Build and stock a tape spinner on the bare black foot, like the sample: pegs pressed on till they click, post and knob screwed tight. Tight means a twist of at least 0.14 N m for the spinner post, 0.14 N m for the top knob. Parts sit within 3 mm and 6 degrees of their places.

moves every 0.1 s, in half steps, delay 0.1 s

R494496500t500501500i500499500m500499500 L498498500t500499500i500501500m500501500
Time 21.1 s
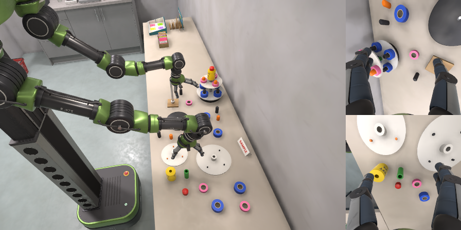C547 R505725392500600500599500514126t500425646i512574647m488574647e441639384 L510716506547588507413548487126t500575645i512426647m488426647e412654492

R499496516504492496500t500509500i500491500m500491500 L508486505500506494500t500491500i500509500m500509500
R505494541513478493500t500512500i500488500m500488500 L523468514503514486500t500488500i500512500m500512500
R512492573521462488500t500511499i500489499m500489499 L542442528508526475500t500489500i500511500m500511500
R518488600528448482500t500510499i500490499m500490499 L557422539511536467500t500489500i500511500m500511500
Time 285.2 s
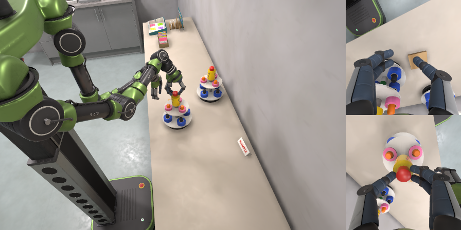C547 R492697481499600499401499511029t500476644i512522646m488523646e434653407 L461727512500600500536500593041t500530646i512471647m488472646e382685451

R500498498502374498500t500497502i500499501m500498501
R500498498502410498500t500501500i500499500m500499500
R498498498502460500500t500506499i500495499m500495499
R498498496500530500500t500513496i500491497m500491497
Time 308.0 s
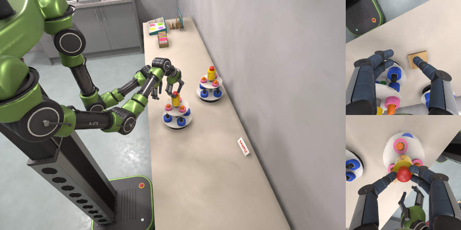C547 R492698481500600499421500439025t500478644i512520646m488521646e434661398 L461727512500600500536500593041t500530646i512471647m488472646e382685451

R498498496500630500500t500511497i500492498m500490498
R498498496500636498500i500493498m500491498
R498498496498638498500
R498498498498636498500
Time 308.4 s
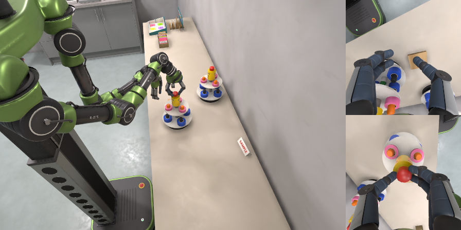C547 R492698481499600500401499511023t500479644i512519646m488520646e434655405 L461727512500600500536500593041t500530646i512471647m488472646e382685451

R498498498498632498500
R498498496498616498500t500506498i500496499m500494498
R498496494498580498500t500501500i500499500m500499500
R498496494500544500500t500499500i500501500m500501500
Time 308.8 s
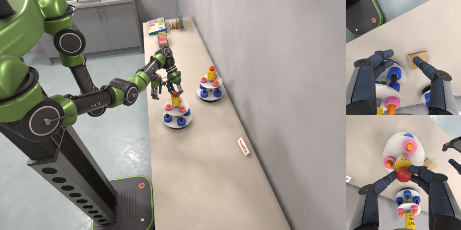C547 R492698481500600499437500577024t500479644i512519646m488520646e439637417 L461727512500600500536500593041t500530646i512471647m488472646e382685451

Rt500498500i500502500m500502500
Rt500498500i500502500m500502500
R498498496
R498498496500500500500
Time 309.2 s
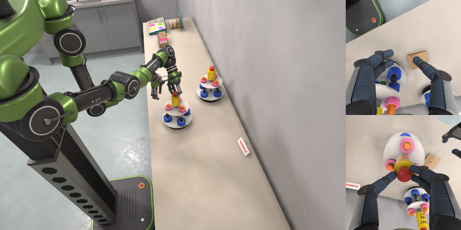C547 R492698480500600499447500585029t500477645i512522646m488523646e442631420 L461727512500600500536500593041t500530646i512471647m488472646e382685451

hold
Ri500500499
R498498498500488500500
R498498500502454500500
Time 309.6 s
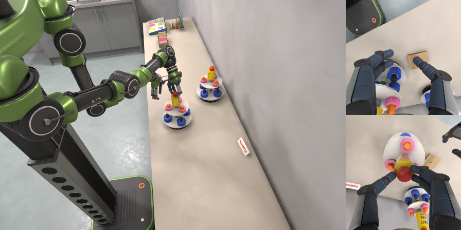C547 R492698480500600499446500584030t500476645i512522646m488523646e442630420 L461727512500600500536500593041t500530646i512471647m488472646e382685451

R498498498502416500500
R496498496500388500500
R496498494500374498500
R496498496500368498500
